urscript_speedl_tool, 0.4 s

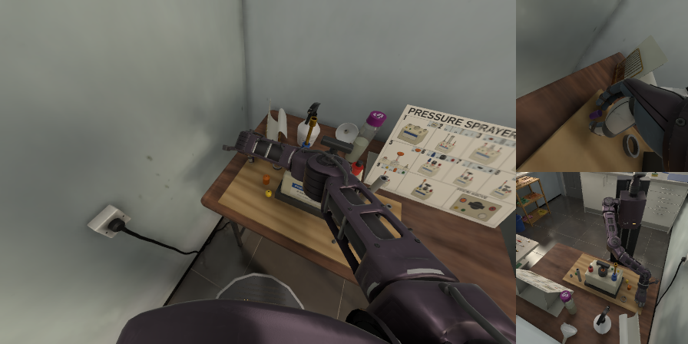R -21 561 490, 0 100 0, 25 0 97, 29, tips 12 18 104, 20 59 105, 5 59 105, -8 33 56, -18 33 50. Base. Camera 601, 0 80 60, 100 0 0

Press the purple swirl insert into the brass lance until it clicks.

speedl(in_tool([0.001, 0.000, 0.000, 0.00, 0.00, 0.00]), a=5)
rq_move(200)
set_thumb([0.002, 0.013, -0.001])
set_index([-0.001, -0.009, 0.000])
set_middle([0.000, -0.013, -0.001])
set_ring([0.000, 0.000, 0.000])
set_little([0.000, 0.000, 0.000])
set_base([0.000, 0.000, 0.000])
